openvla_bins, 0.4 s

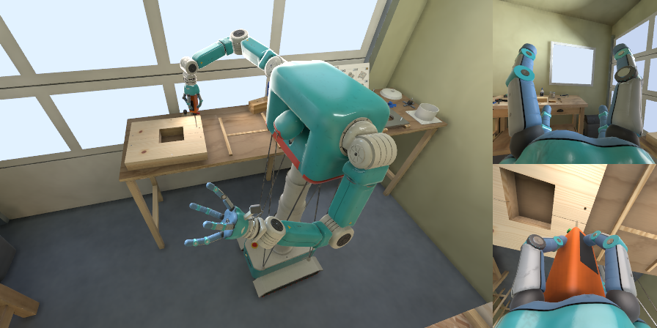R -288 -320 1272, -6 72 69, 96 24 -16, 35, tips 0 -24 122, 25 0 121, 0 25 121, -23 0 121. L -113 123 570, -84 -33 -43, 35 -94 4, 126, tips 0 73 123, 73 0 123, 0 -73 123, -73 0 123. Base. Camera 910, 3 -71 -70

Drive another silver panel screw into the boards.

146 105 151 129 144 143 40 128 128 128 128 128 128 128 128 128 128 128 128 128 128 128 128 128 128 255 128 128 128 128 128 128 128 128 128 128 128 128 128 128 128
